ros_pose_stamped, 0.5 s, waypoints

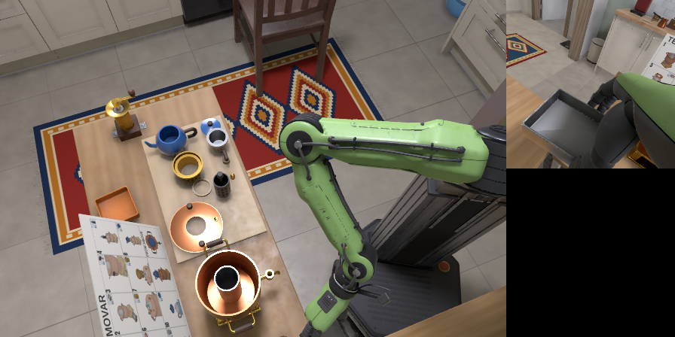R 342 -381 194, 21 17 -96, 69 -72 2, 75, tips 15 1 125, 24 92 125, 6 89 125, -10 43 56. Camera 469 -524 1249, -44 -8 -89, -16 99 -1
pose: {position: {x: 0.3424, y: -0.3807, z: 0.1936}, orientation: {x: -0.918, y: -0.370, z: -0.133, w: 0.041}}
gripper: {position: 0.0748}
thumb: {thumb_x: 0.0150, thumb_y: 0.0007, thumb_z: 0.1246}
index: {index_x: 0.0242, index_y: 0.0918, index_z: 0.1253}
middle: {middle_x: 0.0057, middle_y: 0.0893, middle_z: 0.1254}
ring: {ring_x: -0.0100, ring_y: 0.0430, ring_z: 0.0558}

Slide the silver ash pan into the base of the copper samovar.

pose: {position: {x: 0.2682, y: -0.4148, z: 0.1437}, orientation: {x: -0.987, y: -0.094, z: -0.125, w: 0.033}}
gripper: {position: 0.0603}
thumb: {thumb_x: 0.0171, thumb_y: 0.0375, thumb_z: 0.1213}
index: {index_x: 0.0227, index_y: 0.0721, index_z: 0.1244}
middle: {middle_x: 0.0050, middle_y: 0.0715, middle_z: 0.1230}
ring: {ring_x: -0.0100, ring_y: 0.0431, ring_z: 0.0558}
